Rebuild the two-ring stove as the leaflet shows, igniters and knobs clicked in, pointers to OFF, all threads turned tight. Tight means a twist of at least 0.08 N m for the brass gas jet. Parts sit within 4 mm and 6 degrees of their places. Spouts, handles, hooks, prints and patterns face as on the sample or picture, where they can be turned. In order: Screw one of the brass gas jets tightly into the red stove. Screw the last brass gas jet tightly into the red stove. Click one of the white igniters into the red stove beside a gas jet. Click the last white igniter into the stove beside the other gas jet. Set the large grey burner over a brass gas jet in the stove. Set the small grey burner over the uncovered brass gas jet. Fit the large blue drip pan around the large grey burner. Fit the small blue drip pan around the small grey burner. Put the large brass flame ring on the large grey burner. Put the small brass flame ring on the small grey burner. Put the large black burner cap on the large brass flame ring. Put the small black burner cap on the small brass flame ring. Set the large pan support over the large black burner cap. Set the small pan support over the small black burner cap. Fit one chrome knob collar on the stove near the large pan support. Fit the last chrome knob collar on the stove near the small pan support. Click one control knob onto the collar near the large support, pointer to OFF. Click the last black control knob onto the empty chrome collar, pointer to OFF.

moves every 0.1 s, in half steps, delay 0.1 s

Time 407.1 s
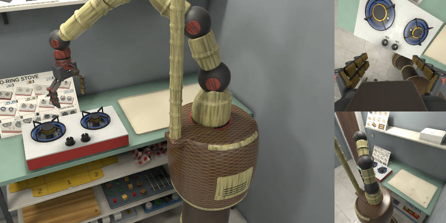C533 R395694565500600500564500577132e482568548

done
